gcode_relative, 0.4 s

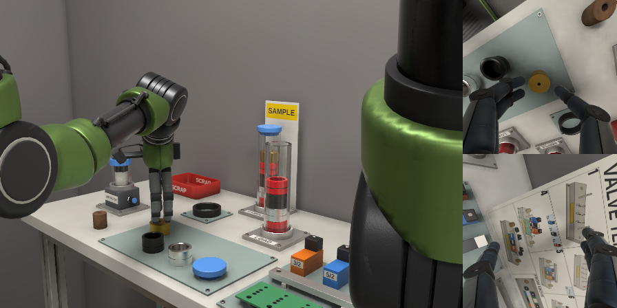R 618 -92 173, 72 10 -69, 69 -28 67, 126, tips 0 -75 146, 12 74 147, -12 74 147. L 538 370 48, 0 0 -100, 64 77 0, 46, tips 0 32 146, 12 -31 146, -12 -31 147. Camera -72 -238 335, 80 57 -20, 58 -81 0

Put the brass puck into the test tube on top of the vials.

T2 G91 G1 X0.3 Y-0.5 Z-16.2 A0.0 B0.0 C0.0 S33.9
T2 M100 (thumb) 0.0 -7.4 0.0
T2 M100 (index) 0.0 7.2 0.0
T2 M100 (middle) 0.0 6.3 0.1
